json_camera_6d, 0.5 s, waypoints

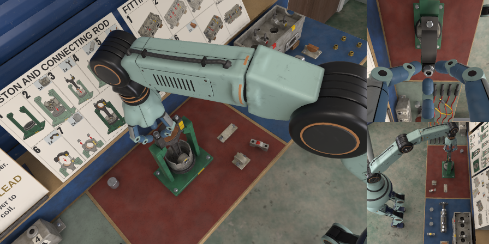R -69 23 714, 17 53 83, 26 79 -55, 24, tips 0 -20 147, 18 10 147, -17 10 146. Base. Camera 863, -17 -53 -83
{"arm": {"position": [-0.069, 0.023, 0.714], "rotation": [0.949, -0.315, -0.001, 0.262, 0.790, -0.554], "gripper": 0.024, "thumb": [0.000, -0.020, 0.147], "index": [0.018, 0.010, 0.147], "middle": [-0.017, 0.010, 0.146]}, "base": [0.000, 0.000, 0.000]}

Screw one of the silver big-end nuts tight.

{"arm": {"position": [-0.068, 0.026, 0.717], "rotation": [0.940, -0.340, 0.016, 0.292, 0.779, -0.555], "gripper": 0.025, "thumb": [0.000, -0.020, 0.147], "index": [0.018, 0.011, 0.146], "middle": [-0.017, 0.010, 0.147]}, "base": [0.000, -0.001, 0.000]}
